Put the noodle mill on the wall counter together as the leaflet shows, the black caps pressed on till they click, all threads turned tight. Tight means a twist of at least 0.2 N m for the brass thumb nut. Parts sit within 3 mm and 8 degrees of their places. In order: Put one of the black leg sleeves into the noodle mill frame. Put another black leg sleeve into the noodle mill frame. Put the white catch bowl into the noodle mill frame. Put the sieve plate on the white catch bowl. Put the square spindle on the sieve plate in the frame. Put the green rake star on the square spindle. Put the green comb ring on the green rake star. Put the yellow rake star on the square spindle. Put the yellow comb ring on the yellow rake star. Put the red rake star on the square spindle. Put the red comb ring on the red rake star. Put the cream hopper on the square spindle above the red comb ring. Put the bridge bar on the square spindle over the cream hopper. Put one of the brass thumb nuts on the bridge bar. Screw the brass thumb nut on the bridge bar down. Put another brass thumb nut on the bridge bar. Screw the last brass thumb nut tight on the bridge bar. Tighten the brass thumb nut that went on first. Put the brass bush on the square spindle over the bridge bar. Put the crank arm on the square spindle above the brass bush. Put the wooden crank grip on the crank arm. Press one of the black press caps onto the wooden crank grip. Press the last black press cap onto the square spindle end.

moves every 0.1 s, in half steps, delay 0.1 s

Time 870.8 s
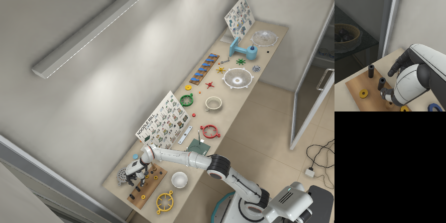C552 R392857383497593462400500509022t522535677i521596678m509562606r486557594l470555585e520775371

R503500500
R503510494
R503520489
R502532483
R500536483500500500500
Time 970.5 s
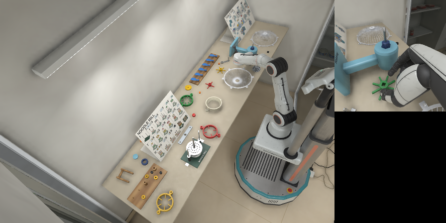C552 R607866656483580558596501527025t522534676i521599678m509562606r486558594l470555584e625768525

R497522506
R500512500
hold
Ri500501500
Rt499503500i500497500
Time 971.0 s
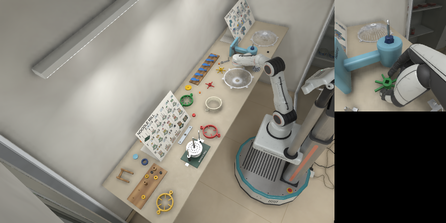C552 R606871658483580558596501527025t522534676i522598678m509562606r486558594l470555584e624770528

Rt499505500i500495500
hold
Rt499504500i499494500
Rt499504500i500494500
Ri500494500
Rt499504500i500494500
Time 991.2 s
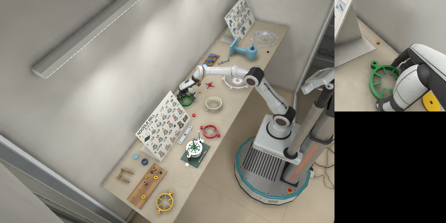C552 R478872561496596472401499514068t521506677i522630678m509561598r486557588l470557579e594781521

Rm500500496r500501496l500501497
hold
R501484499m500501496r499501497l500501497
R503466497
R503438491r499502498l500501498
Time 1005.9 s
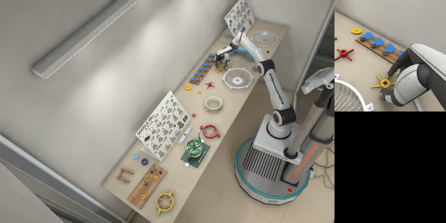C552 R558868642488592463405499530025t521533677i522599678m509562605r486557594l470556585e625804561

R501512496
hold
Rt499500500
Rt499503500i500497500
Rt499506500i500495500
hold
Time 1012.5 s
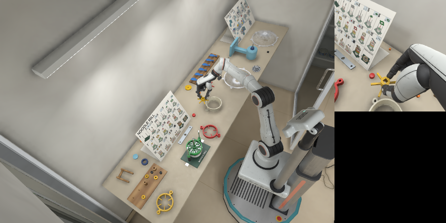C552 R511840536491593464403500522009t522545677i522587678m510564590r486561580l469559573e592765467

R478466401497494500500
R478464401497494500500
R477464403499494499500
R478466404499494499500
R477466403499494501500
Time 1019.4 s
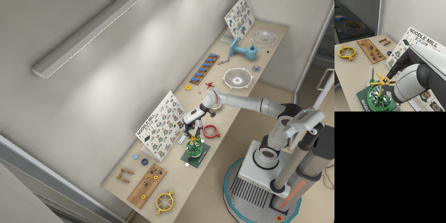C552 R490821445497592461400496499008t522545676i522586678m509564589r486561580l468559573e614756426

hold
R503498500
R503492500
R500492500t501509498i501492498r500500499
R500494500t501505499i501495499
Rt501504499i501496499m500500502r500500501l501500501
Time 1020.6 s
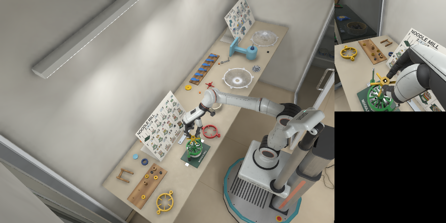C552 R489821445498592460400496495009t522545676i522587678m509563592r486560583l469558575e613756427

R499508501
R500510500500496500500m500500501
hold
hold
hold
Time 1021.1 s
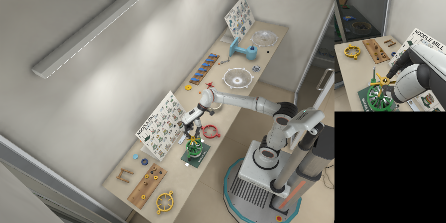C552 R489823445501591459401496490009t522545676i522587678m509563593r486560583l469558575e609756429

R501512501
R500530500
R500548500
R500554500
R500548503i500495499
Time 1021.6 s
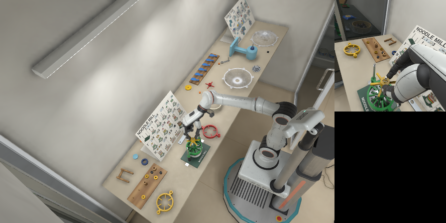C552 R488829445501591459401496490009t522545676i522587678m509563593r486560583l469558575e608756430

R501536501t501505499i500494498
R503522500t501507499i500493498m500500499r500500499l501501499
R501514501t501505499i501494498m500500498r500501498l501501498
R500508500i501496499m500500499r500500499l501501499
Rm500500501l500500501
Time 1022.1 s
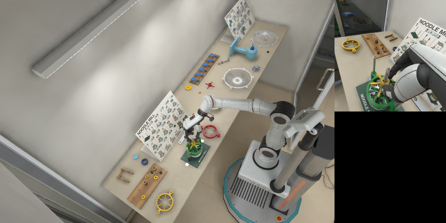C552 R488838445500591459401496490009t522545677i522586678m510563592r486560582l469558574e606756431

Ri500496499r500499501
Rt500504499
R501500501500502500500
R503512500500506500500
R504524501500510500500
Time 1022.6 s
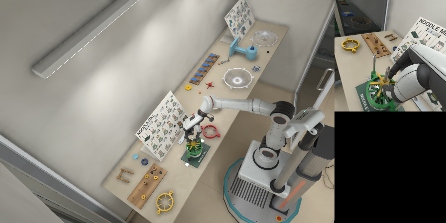C552 R488838445500591459401496490009t522545676i522587678m510563593r486559583l469558575e606756431

R504532501500512500500
R503532500501512501500
R501524499
R501514501t500505499
R501506501t500504499
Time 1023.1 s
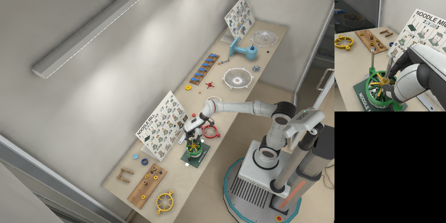C552 R488846445497591460400496499009t522545676i522587678m510563593r486559583l469558575e608756430

Rt500503499i500497499
R500500500499500501500t500501500i500499500
Rt500499500i500501500
R501500501t500498500i500502500
Rt500498500i500502500
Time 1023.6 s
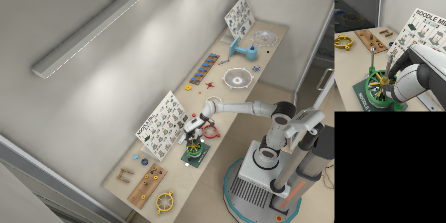C552 R488847445496591460400495500009t522544677i522587678m510563593r486559583l469558575e608756430

Rt500497500i500503500
Rt499494500i499506500m500499502r500499502l500499501
Rt499490500i499509500m500500503r500497504l500500503
Rt499490500r500497505l500500504
Rm499500503r500497505l500501504
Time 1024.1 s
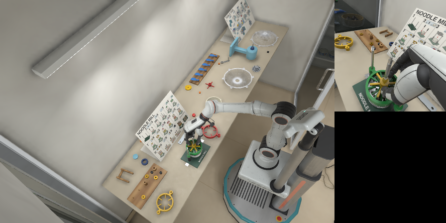C552 R488847445496591460400496500019t522538677i522594678m510563595r486558585l469558576e608756430

Rt499496500m499500503r500500503l500500502
Rt500501500m499500503r500500503l500500502
Rt500503500m500500503r500500503l500500502
Rm500500503r500500503l500500502
Rt500502500m500500503r500501502l501499501
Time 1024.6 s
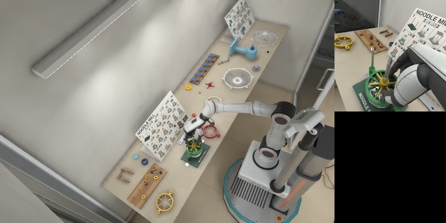C552 R488847445496591459400495499027t521532677i521599678m509563599r486556591l469558581e608756430

R501496499t500502500m500500503r500501502l502497503
R503482494m500500503l501499501
R505464489t500497500i500503500m500500503l500499501
R508442483t500490500i500509500m500500503l500499501
R508422477t500485500i500514500
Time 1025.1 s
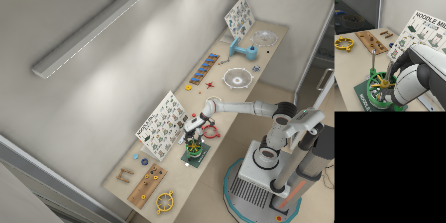C552 R488843444496591459400495500025t522534677i521599678m509562603r486557594l470556584e610756429

R501408476501500499500t500483500i500517500
R489406473501498499500t500482500i500517500
R468438450501496499500t500482500i500517500
R446472423503496500500t500482500i500517500
R436494411504496498500t500484500i500516500
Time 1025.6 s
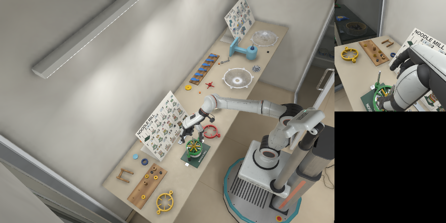C552 R486822435497592461400496499063t521509677i521625678m509562605r486557594l470555585e615756427

R433498408503496500500
R434500410503498500500t500495500
R436500408503498500500
R434500407503498503500
R437504410503498503500
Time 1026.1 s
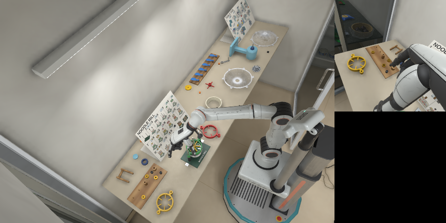C552 R469821411501594465400499495088t521492677i521641678m509562605r486557594l470555585e603756430

R438510411501496501500
R437520412501496501500
R441538416501498501500
R447554422501498501500
R453570433503498503500
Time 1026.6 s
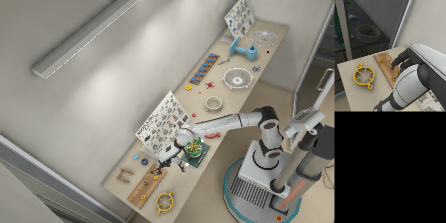C552 R452826387503595468400500492088t521492677i521641678m509562605r486557594l470555585e585759427

R458582440
R463592446500498503500
R468596453501498501500
R472590460
R478578465500500503500
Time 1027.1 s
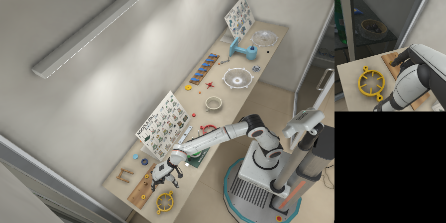C552 R441848370504596471401501489088t521492677i521641678m509562605r486557594l470555585e569766420

R485560475500500503500
R490542485
R496518493
hold
hold
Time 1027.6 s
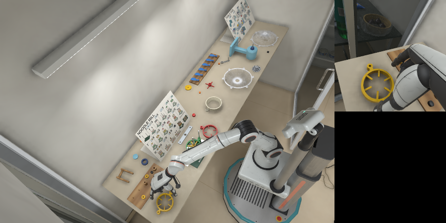C552 R436862364504596472401501489088t521492677i521641678m509562605r486557594l470555585e561771417

hold
R503510489
R505520477
R506532473
R505536480
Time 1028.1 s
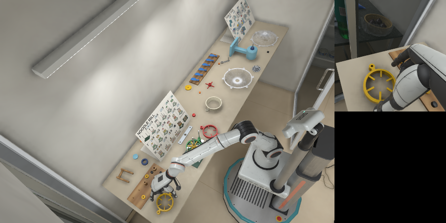C552 R436864361503596472401500489088t521492677i521641678m509562605r486557594l470555585e560771416

R505534489
R504526496
R503512500
R501502501
hold
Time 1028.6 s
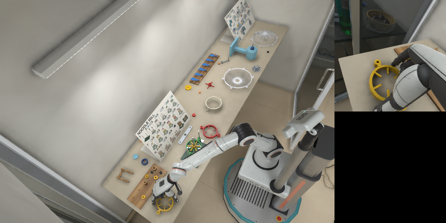C552 R437872358503596472401500489088t521492677i521641678m509562605r486557594l470555585e558773414

Rt500502500i500498500
Rt500504500i500496500
Rt500504500i500496500
Rt500504500i500496500
Rt500504500i500496500
Rt500504500i500496500
Rt500504500i500496500
Rt500504500i500496500
Rt500504500i500496500
Rt500499500i500501500
Rt500506501i500495501m500500498r500501498l500501498
Rt500513501i500487501m500499495r500500496l501501496
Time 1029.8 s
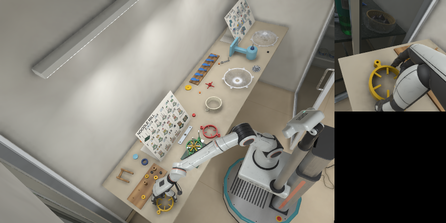C552 R437872358503596472401500489074t522501677i521630678m509562605r486557594l470555585e558773414

Rt500518501i501482501r500500496
Rm500500495r500500496l501501496
Rt500517500m500500495r500500496l501501496
Rr500500496
Rm500500496r499501496l500501497
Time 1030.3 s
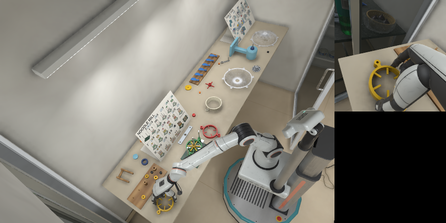C552 R437872358503596472401500490070t522503677i521628679m509562597r486557587l470557578e558773414

R501496501m500500496r499501496l500501497
R503482503
R506462506m500501496r500501496l500501497
R512436517
R519418529
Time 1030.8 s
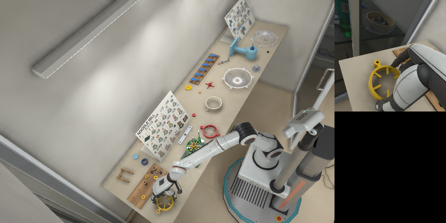C552 R437867359503596472401500489070t521503677i522628679m509562591r486558582l469559574e560772415

R526406539t501517501m500502498r500502499l500501499
R529404542
R531400546
R532400545r499502499
R531400546
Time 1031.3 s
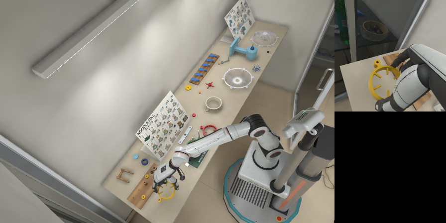C552 R444842370502596471401499490072t521503677i522628679m509564589r486560580l469560573e572764421

R532402547
R537408554
R542418563
R550432575
R554450582
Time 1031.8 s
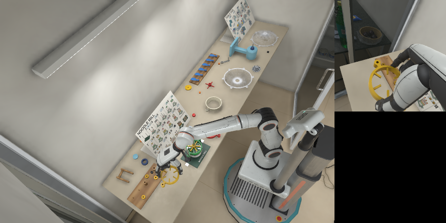C552 R454818385502596471401499490072t521503677i522628679m509564589r486561580l469560573e585759426

R557470591
R560486593
R562496595
R562498595
R562500595
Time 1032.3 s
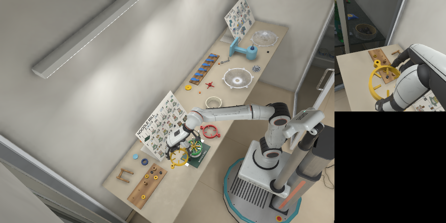C552 R469813410502596471401499490072t521503677i522628679m509564589r486561580l469560573e601756430

R563502596
R562504598
R559506595
R553516584
R545526568
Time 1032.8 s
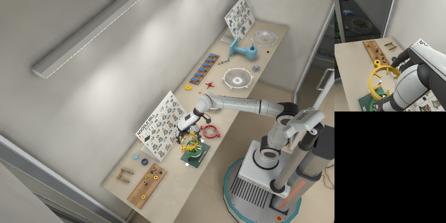C552 R484814435501596471401498490072t521503677i522628679m509564589r486561580l469560573e612756428

R528532543
R513532518
R504522504
hold
hold
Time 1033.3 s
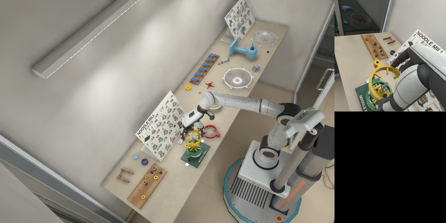C552 R489821443502596471401499489072t522503677i522628679m509564589r486561580l469560573e613756427

R501498501501500499500
hold
hold
R500506500
R500514500
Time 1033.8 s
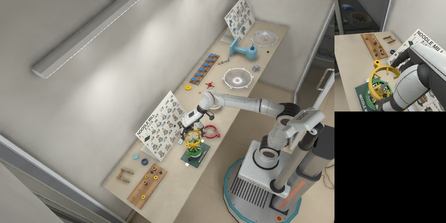C552 R489821443503596472401500489072t522503677i522628679m509564589r486561580l469560573e613756428

R500518500
R500516500
R501514501
R501514501
R501514501
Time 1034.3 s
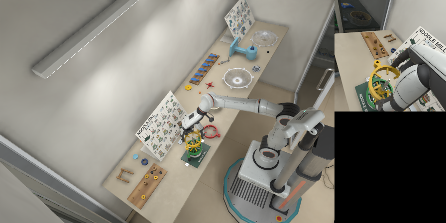C552 R489826443503596472401500489072t522503677i522628679m509564589r486561580l469560573e612756428

R501512501
R501506501
hold
hold
R503516500
